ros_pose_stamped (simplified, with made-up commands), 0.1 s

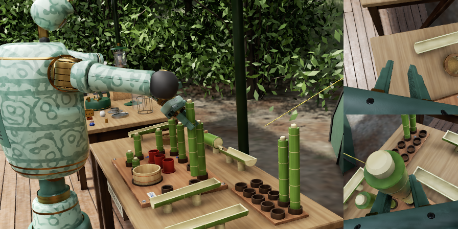R 446 -341 259, 38 -61 -70, -85 -52 0, 31. L 426 389 288, 30 37 -88, 79 -62 1, 28. Base. Camera -401 -1567 660, 51 83 -23, 84 -54 -8
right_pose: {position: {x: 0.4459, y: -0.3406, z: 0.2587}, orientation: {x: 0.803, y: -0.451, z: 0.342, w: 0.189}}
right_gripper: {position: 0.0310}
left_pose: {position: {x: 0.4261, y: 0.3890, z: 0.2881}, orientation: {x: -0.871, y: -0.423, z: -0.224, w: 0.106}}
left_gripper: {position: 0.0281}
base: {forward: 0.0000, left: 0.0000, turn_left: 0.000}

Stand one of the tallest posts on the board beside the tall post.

right_pose: {position: {x: 0.4442, y: -0.3390, z: 0.2509}, orientation: {x: 0.804, y: -0.450, z: 0.340, w: 0.188}}
right_gripper: {position: 0.0211}
left_pose: {position: {x: 0.4258, y: 0.3887, z: 0.2881}, orientation: {x: -0.871, y: -0.423, z: -0.224, w: 0.106}}
